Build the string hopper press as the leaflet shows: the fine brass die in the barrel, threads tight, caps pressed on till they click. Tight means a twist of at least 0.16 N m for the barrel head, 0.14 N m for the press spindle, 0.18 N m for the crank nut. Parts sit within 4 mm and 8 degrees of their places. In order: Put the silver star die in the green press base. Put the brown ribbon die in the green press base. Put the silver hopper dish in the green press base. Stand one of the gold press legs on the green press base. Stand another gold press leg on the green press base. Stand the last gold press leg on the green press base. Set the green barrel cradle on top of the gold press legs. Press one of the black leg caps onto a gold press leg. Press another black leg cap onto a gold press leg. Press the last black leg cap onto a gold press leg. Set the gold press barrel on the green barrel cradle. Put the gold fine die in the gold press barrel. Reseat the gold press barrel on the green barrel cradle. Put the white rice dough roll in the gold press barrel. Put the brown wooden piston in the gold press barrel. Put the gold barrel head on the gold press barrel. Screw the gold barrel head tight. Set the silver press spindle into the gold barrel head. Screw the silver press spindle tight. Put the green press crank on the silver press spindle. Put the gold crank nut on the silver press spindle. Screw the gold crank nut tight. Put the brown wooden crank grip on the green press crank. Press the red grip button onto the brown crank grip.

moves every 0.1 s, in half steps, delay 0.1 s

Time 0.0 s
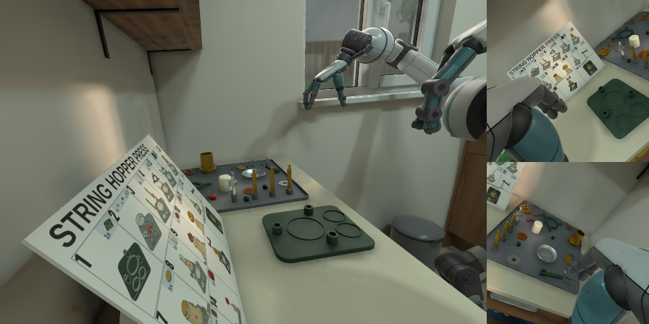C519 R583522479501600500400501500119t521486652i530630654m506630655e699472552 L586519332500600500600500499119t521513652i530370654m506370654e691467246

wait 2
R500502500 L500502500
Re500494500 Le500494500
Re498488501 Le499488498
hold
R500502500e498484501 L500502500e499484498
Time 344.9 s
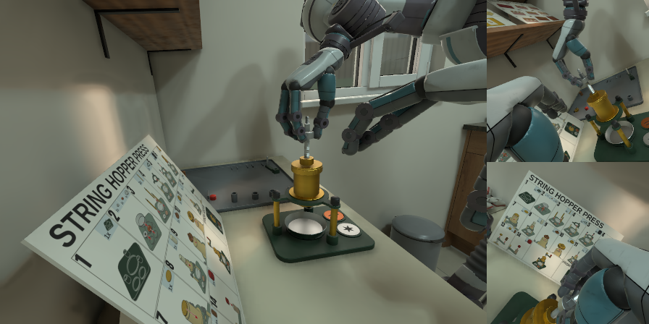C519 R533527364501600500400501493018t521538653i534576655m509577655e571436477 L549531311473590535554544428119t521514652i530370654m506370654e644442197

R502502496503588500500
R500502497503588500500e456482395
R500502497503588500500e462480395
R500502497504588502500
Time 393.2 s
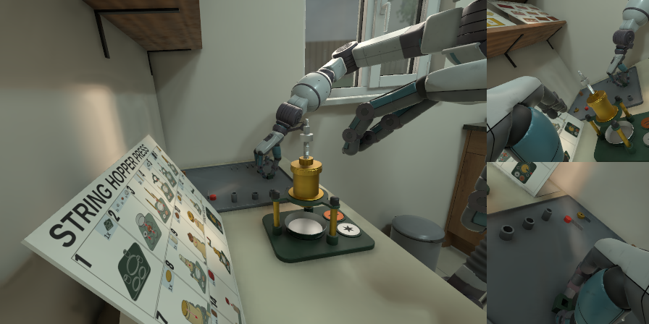C519 R519585457501600501407501463006t522538652i525576654m509554583e624475527 L549531311473590535554544428119t521514652i530370654m506370654e644442197

Rt500499500i499500500m500500503
Ri500501500
Rt500500499i500501499
Rt500500499
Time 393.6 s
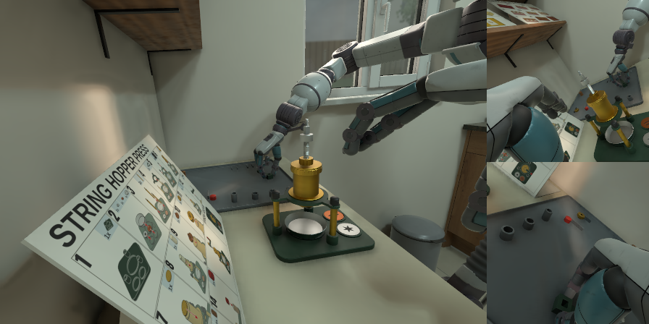C519 R520585457501600501407501463010t522536652i524578654m509554586e624475527 L549531311473590535554544428119t521514652i530370654m506370654e644442197

Rt500497500i499504500
Rt500496500
Ri500503500
Ri499503500m500500503
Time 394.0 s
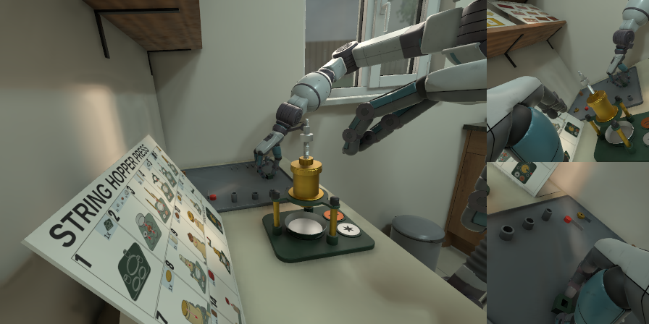C519 R519585457501600501407501463014t522533652i523582654m509554586e624475527 L549531311473590535554544428119t521514652i530370654m506370654e644442197

Rt500498501i499504501
Rt500498501i499504501
Rt500498501m500500503
Ri500502500
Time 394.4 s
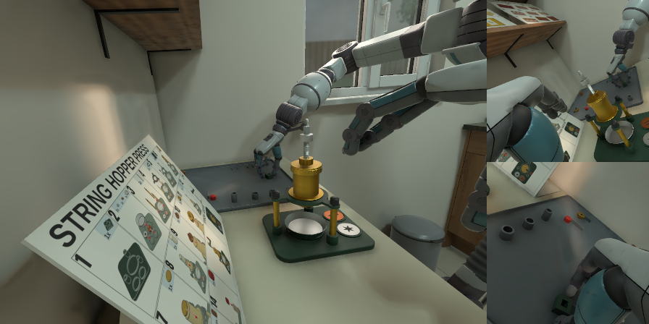C519 R519585457501600501407501463020t521530653i523586655m509554590e624475527 L549531311473590535554544428119t521514652i530370654m506370654e644442197

Rt500499500m500500503
R500498500m500501502
hold
hold
R500494500
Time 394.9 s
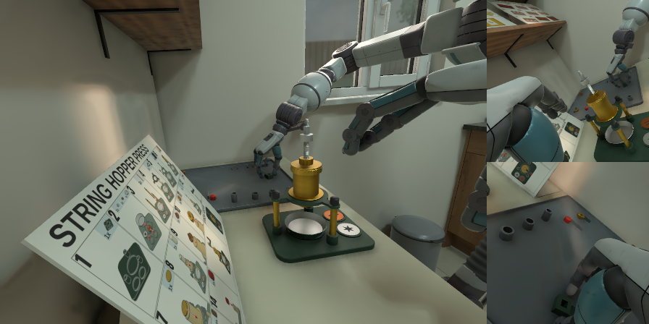C519 R519584457501600501407501463021t521529653i523588655m509554593e624475527 L549531311473590535554544428119t521514652i530370654m506370654e644442197

R500482500
R500468500
R500452500
R500442500
